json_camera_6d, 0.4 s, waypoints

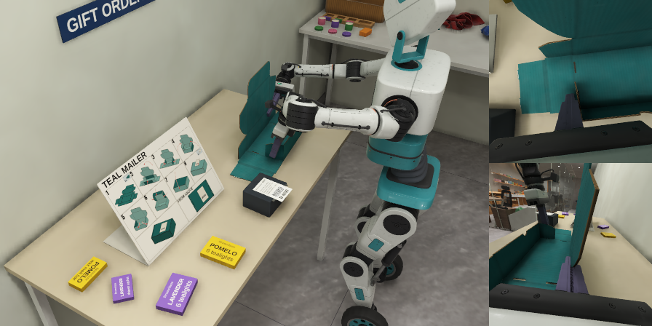R 99 -216 2015, -39 80 -46, -91 -25 33, 2. L 112 -36 1821, -24 70 67, 40 -56 72, 0. Base. Camera 1135, 0 -79 -62
{"right": {"position": [0.099, -0.216, 2.015], "rotation": [-0.146, -0.551, -0.822, -0.909, -0.254, 0.332], "gripper": 0.002}, "left": {"position": [0.112, -0.036, 1.821], "rotation": [-0.886, -0.439, 0.147, 0.398, -0.562, 0.725], "gripper": 0.000}, "base": [0.000, 0.000, 0.000]}

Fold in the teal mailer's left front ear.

{"right": {"position": [0.099, -0.216, 2.013], "rotation": [-0.139, -0.550, -0.823, -0.911, -0.255, 0.324], "gripper": 0.000}, "left": {"position": [0.140, -0.072, 1.862], "rotation": [-0.884, -0.445, 0.143, 0.399, -0.560, 0.726], "gripper": 0.000}, "base": [0.000, 0.000, 0.000]}
